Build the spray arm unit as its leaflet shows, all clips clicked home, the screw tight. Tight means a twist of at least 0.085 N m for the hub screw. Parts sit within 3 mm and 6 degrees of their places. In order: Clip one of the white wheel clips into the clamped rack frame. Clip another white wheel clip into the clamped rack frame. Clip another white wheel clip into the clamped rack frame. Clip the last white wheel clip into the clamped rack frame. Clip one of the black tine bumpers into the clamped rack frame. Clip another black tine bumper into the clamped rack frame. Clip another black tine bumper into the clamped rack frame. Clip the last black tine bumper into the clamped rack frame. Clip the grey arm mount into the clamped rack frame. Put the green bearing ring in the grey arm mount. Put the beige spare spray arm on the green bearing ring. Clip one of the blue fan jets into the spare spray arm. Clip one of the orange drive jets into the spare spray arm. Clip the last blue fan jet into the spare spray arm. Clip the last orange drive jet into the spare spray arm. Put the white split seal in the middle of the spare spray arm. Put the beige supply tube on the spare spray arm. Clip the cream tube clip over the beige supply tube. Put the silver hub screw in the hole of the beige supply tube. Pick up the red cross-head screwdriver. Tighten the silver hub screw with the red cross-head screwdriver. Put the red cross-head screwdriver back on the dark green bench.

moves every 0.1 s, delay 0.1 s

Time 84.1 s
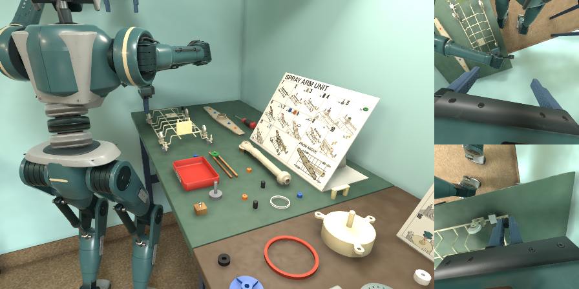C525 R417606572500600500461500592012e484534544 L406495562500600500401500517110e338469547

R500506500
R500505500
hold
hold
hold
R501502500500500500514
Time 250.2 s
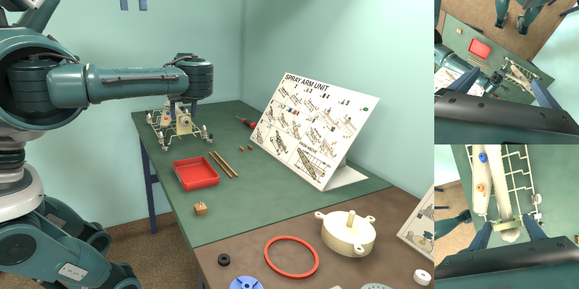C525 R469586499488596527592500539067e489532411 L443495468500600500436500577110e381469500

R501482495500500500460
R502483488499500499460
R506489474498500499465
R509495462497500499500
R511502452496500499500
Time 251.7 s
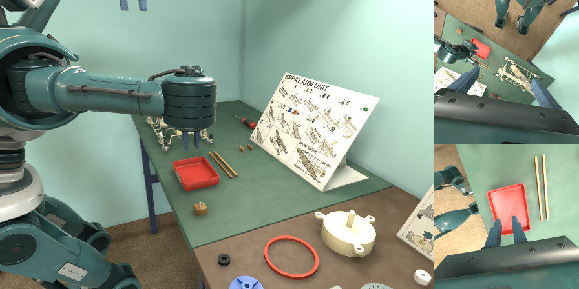C525 R483592433496599511592500538022e489531353 L443495468500600500436500577110e381469500

R512514447495500498500
R512514446495500498500
R511514448496500498500
R511515449496500498500
R510514453496500499500
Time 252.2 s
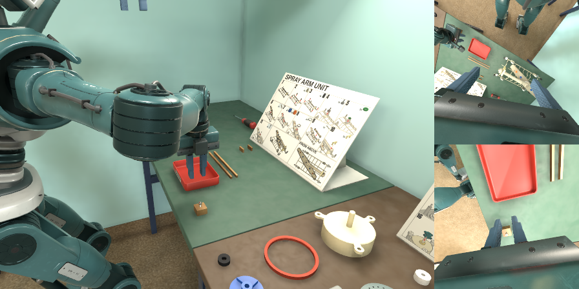C525 R488599408499600504592499538022e479532335 L443495468500600500436500577110e381469500

R507513465497500499500
R505512479498500499500
R502509490
R501506497
R500503500
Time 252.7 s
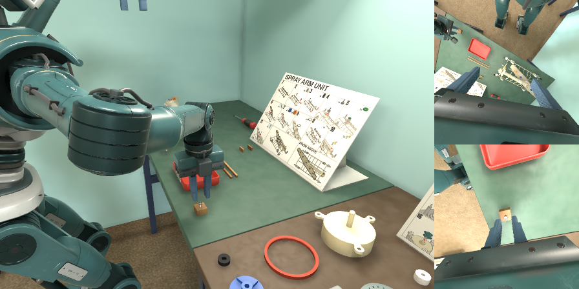C525 R491605395500600500592500538022e470531325 L443495468500600500436500577110e381469500

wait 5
R500500501
hold
hold
hold
R499505500
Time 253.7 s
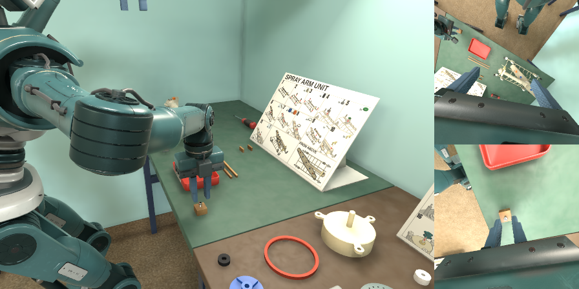C525 R491606395500600500592500538022e470531326 L443495468500600500436500577110e381469500

R498510500
R498511499499500500500
R499508500
R500505500
hold
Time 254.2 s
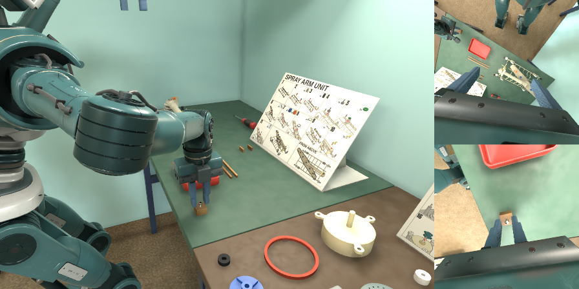C525 R490610395500600499592500538022e471532327 L443495468500600500436500577110e381469500

hold
R500499500500500500478
hold
hold
hold
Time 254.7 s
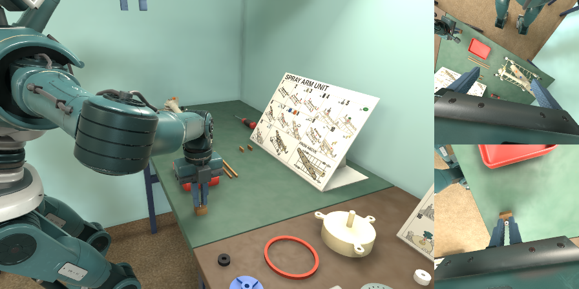C525 R490610395500600499592500538008e471532327 L443495468500600500436500577110e381469500

hold
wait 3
R500492500
R500482500
R500470500
R500463499
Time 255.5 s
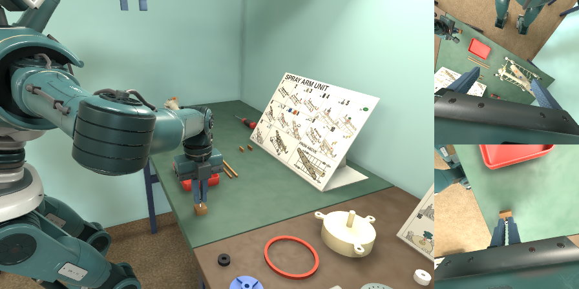C525 R490606395500600500592500538008e471531326 L443495468500600500436500577110e381469500

R500466499
R500476500
R500488500
hold
hold
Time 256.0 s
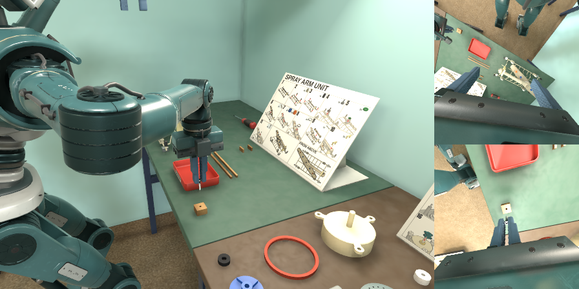C525 R490592395500600500592500539008e468530324 L443495468500600500436500577110e381469500

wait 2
B501500501
B507503506
B517509515
B528516527
B539523538
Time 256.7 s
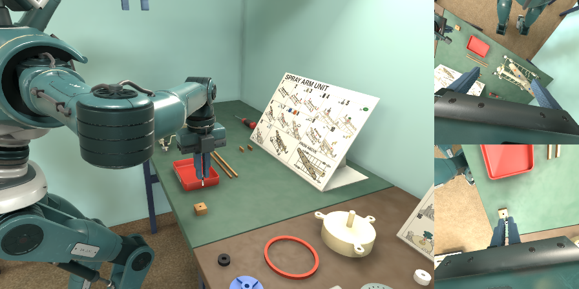C525 R493592402500600500591500541008e471530329 L443495474500600500434500575110e381469504

B548528546
B553530550
R500500501 B555532553
B555533554
B552531552
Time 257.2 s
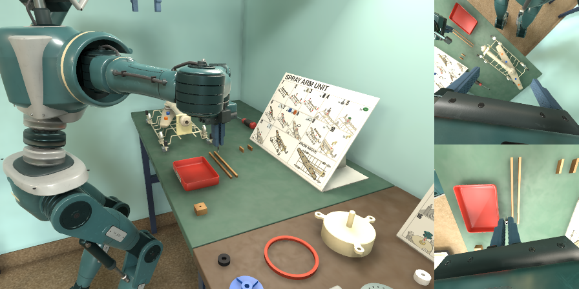C525 R503592460500600499581500558008e498530386 L440495520500600500420500560110e373469538

B547528547
B539523538
B530517529
B519510518
hold
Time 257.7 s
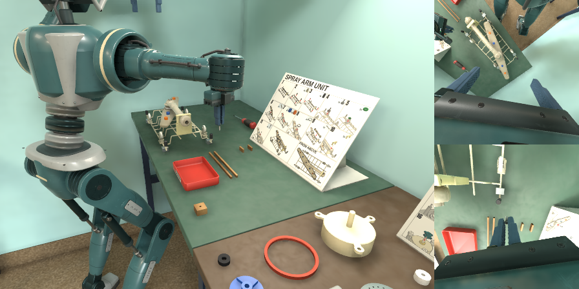C525 R503592498500600499573500568008e508530424 L433496550500600499413500549110e364469558

hold
hold
hold
hold
hold
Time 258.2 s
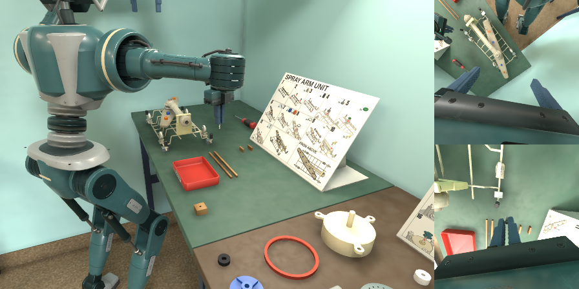C525 R503592497500600500573500568008e508530423 L433495549500600500413500549110e364469558

hold
R500498500
R500495500
R500491500
R499488500
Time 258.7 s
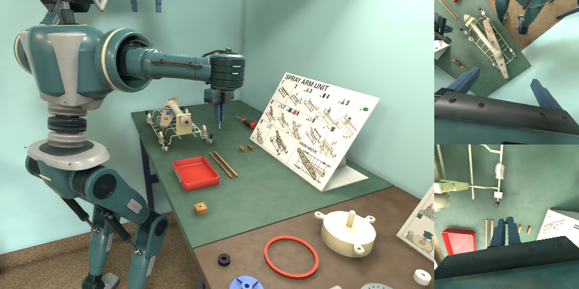C525 R503591497500600500573500568008e508530423 L433495550500600500413500549110e364469558

R497486503
R494485507
R485487515
R476488524
R468489531
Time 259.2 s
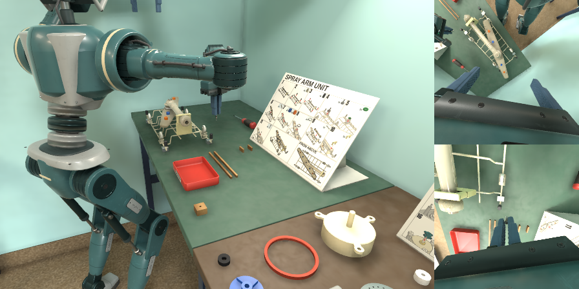C525 R497583504500600499573500568008e511530431 L433495549500600500413500549110e364469558

R465489535
R463489537
R463489537501500501500e508495555 Le500500500
R463490536e503492556
R463490536
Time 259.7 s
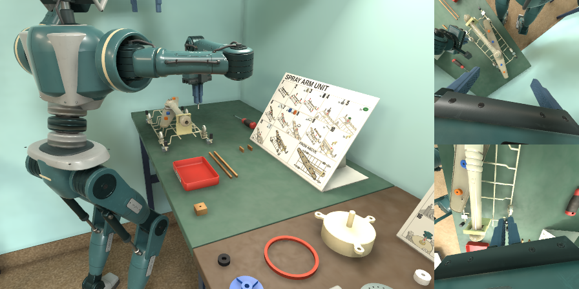C525 R479577522500600500573500568008e517528459 L433495550500600500413500549110e364469558

R463490537
R463490537
R462492537
R463495536
R465499534
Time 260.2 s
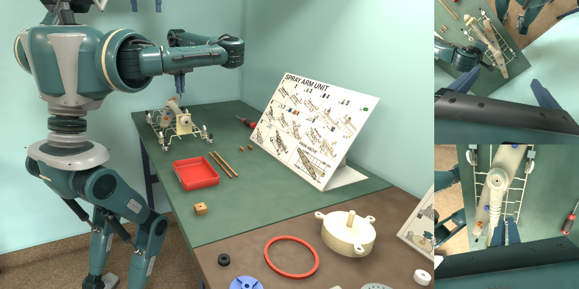C525 R461573540500600499573500568008e513526484 L433495549500600500413500549110e364470558

R468501531501500501500
R477504523
R486506514
R494507506
R498505502
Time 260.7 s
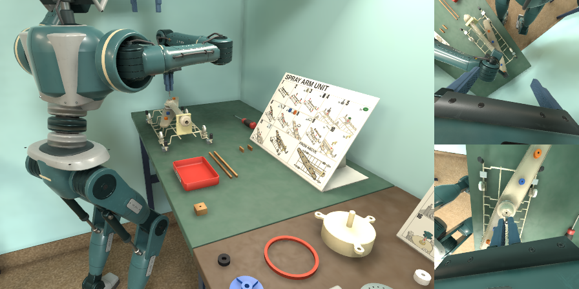C525 R449575552500600500573500568008e504526502 L433495550500600500413500549110e364470558

R500503500
hold
hold
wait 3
R500500499
hold
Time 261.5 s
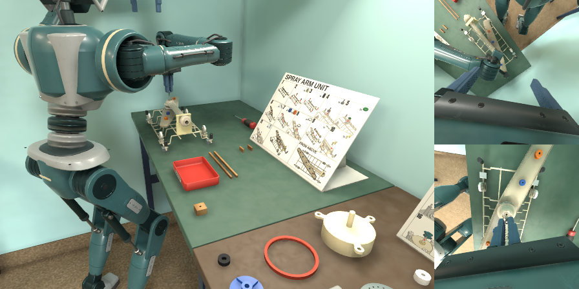C525 R449576552500600500573500568008e504527502 L433495549500600500413500549110e364470558

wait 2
R500501500
R501503499
R501505499
R500506500
R500506500
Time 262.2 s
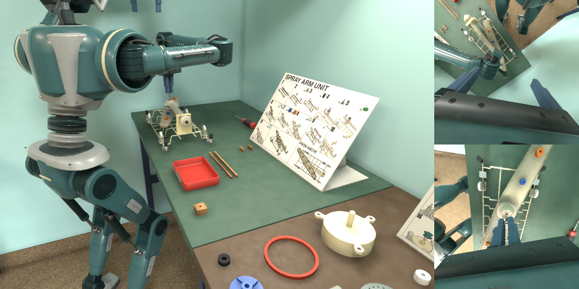C525 R449577552500600500573500568008e504528502 L433495549500600500413500549110e364470558

R500505500
R500505500
R500505500
R500505500
R500500500
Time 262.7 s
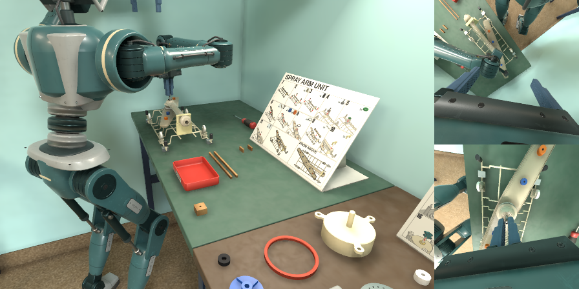C525 R449579552500600500573500568008e504529502 L433495549500600500413500549110e364469558

hold
hold
hold
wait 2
R500496499
R500493499
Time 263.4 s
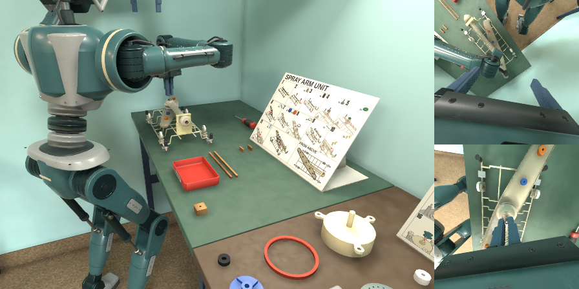C525 R449579552500600500573500568008e504529502 L433495550500600500413500549110e364470558

R500491500
R500492500
R500495500
R500498500
hold
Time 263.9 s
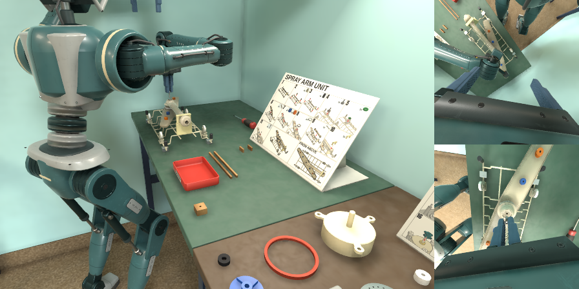C525 R449576552500600500573500568008e504527502 L433495549500600500413500549110e364470558

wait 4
R500501501
hold
hold
hold
R500501500
R500503501
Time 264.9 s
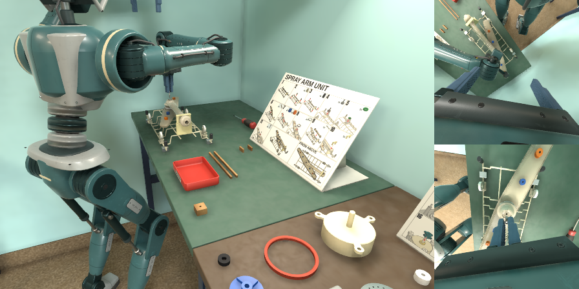C525 R449576552500600500573500568008e504527502 L433495549500600500413500549110e364470558

R500505501
R500505501
R500505500
R500505500
R500505500
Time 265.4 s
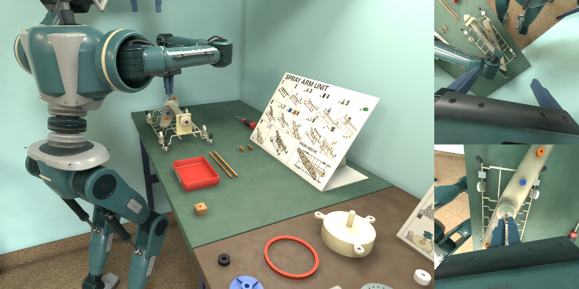C525 R449578552500600500573500568008e504528502 L433495549500600500413500549110e364470558

R500505500
R500505500
R500506500
R500506500
R500505500
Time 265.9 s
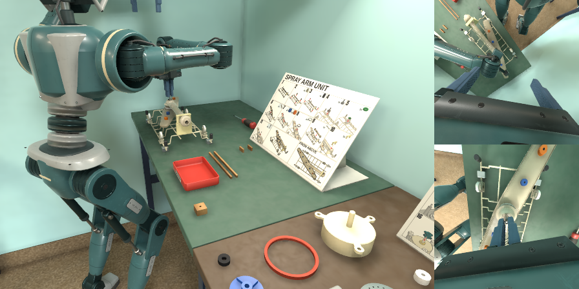C525 R449581552500600500573500568008e504530502 L433495549500600500413500549110e364470558

R500505500
R500505500
R500505500
R500505500
R500504500
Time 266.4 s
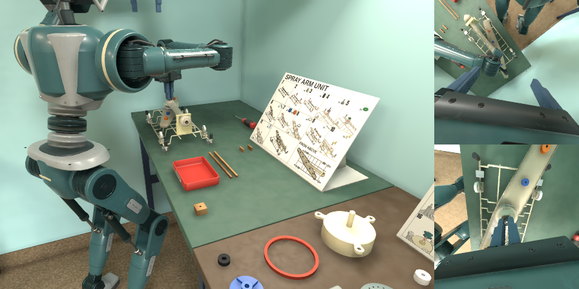C525 R449584552500600500573500568008e504531502 L433495549500600500413500549110e364470558

R500500500
hold
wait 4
R500500500500500500514
R500500500500500500511
hold
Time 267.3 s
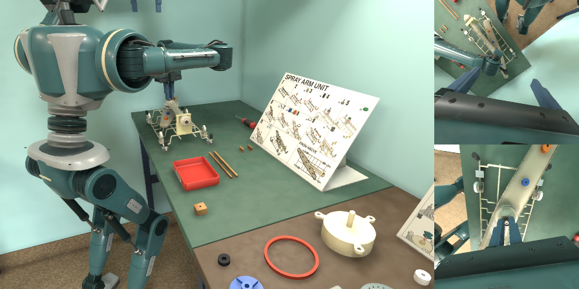C525 R449584552500600500573500568019e504531502 L433495549500600500413500549110e364470558

hold
hold
R500495500
R500488500
R500483500
R500483500
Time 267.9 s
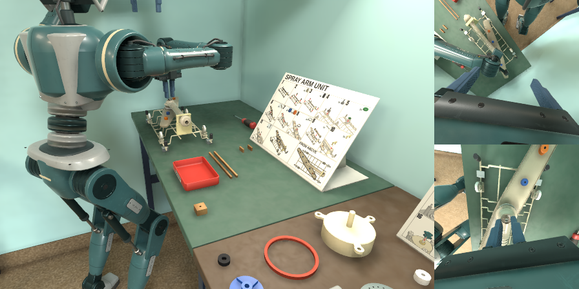C525 R449580552500600500573500568019e504529502 L433495549500600500413500549110e364470558

R500487500
hold
hold
hold
B499499501
B496495505
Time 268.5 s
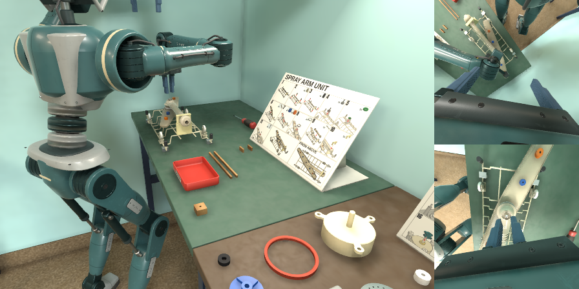C525 R449577552500600500573500568019e504528502 L433495549500600500413500549110e364470558

B489488511
B482479519
B477472525
B474468529
B474467529
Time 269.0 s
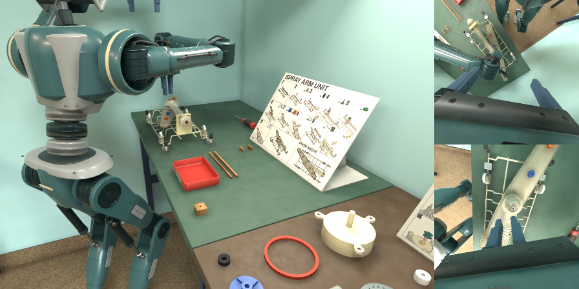C525 R448577545500600500569500573019e506528499 L433495541500600500410500544110e364470548

B475470527
B479474524
B484481518
B492490510
hold
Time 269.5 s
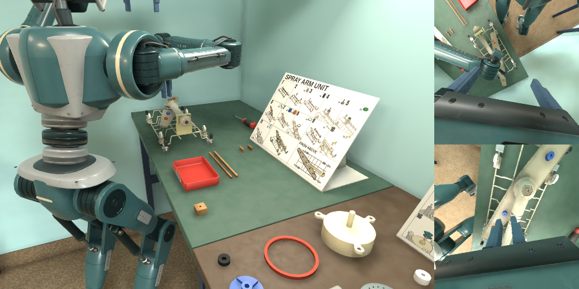C525 R449577533500600500562500578019e511528492 L434495528500600500407500536110e365470528

hold
hold
hold
hold
hold
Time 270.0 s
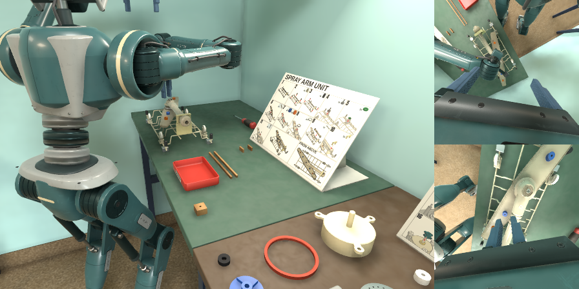C525 R449577534500600500562500578019e511528492 L434495529500600500407500536110e365470527

hold
R500499500
R500498500
R500496500
R501495500500500500521
R505496501500501500500
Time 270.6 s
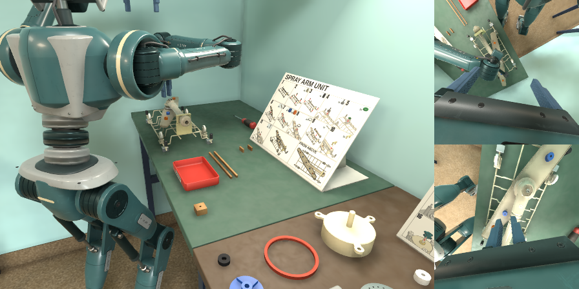C525 R449575534500600500562500578023e511527492 L434495529500600500407500536110e365470527

R511498503500502500500
R523503507500504500500
R536509510500505500500
R545513512500507500500
R549515514500508500500
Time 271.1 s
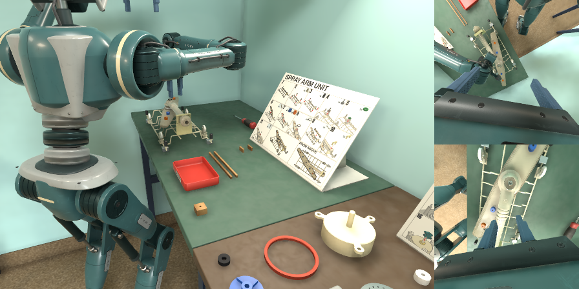C525 R461577537499600500567500574040e515528488 L434495529500600500407500536110e365470527

R549515514500508500500
R550516514500508499500
R550516514500508499500
R550517515500508500500
R550516515500507500500
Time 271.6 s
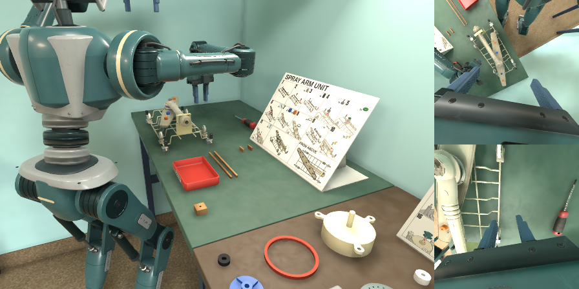C525 R487586544500600500577501564040e521532479 L434495529500600500407500536110e365470527

R551516514500508499500
R550516514500508499500
R549516514501508500500
R549517514501508500500
R549516514500507499500
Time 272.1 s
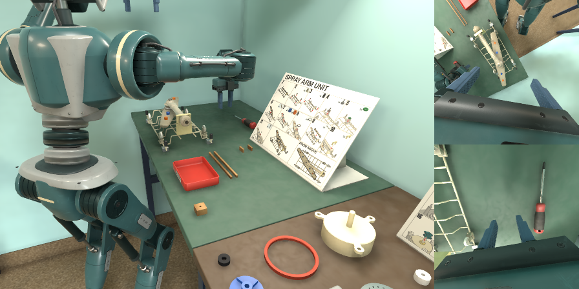C525 R513594552499600500586501552040e521536477 L434495529500600500407500536110e365470527

R547516514500507499500
R542516513500507499500
R531515510500505500500
R519512507501503500500
R508509504
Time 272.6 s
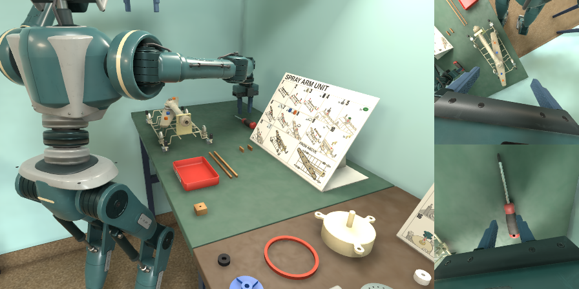C525 R535602558499600499591501542040e516539486 L434495529500600500407500536110e365470527

R502506502
R500503501500500499500
hold
hold
hold
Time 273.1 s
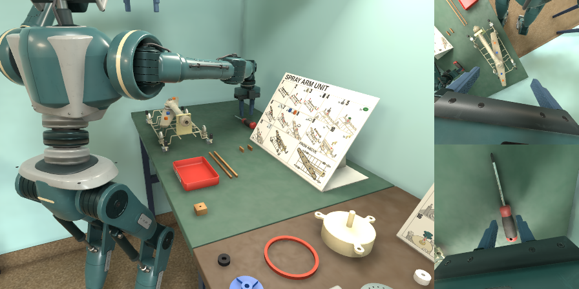C525 R536605558500600500591500541040e514540487 L434495529500600500407500536110e365470527

R499505501
R499512502500501500500
R499521502
R499524501
R499520500
R500511500
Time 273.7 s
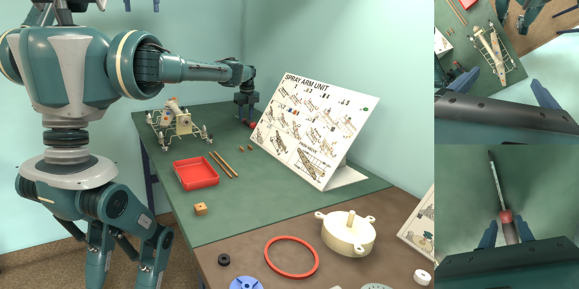C525 R536613559500600500592500540040e512545489 L434495529500600500407500536110e365470527

R500505500
R500502500
hold
R500500500500500500460
hold
